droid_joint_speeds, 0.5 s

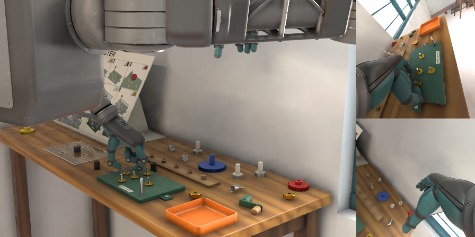R joints 88 47 -74 120 -119 91 -111, 514 -130 1134, 0 0 -100, 100 0 0, 96, tips 15 -12 123, 21 106 124, 4 106 125, -13 107 122. L joints 70 52 -102 107 88 -33 -30, 438 120 820, 0 0 -100, -22 98 1, 16, tips 17 -25 107, 17 -69 108, 7 -43 73, -10 -40 65. Torso joints 370. Base. Camera -546 -700 1278, 80 54 -24, 56 -83 -1

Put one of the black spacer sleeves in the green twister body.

[0.00, 0.00, 0.00, 0.00, 0.00, 0.00, 0.00, 0.00, 0.000, 0.000, 0.000, 0.000, 0.000, 0.000, 0.000, 0.000, 0.000, 0.000, 0.000, 0.000, 0.07, 0.06, 0.06, 0.10, 0.02, -0.10, 0.06, 0.84, 0.000, -0.002, -0.001, -0.001, -0.001, 0.002, 0.000, 0.001, 0.003, 0.000, 0.000, 0.000, 0.000, 0.000, 0.000, 0.000]
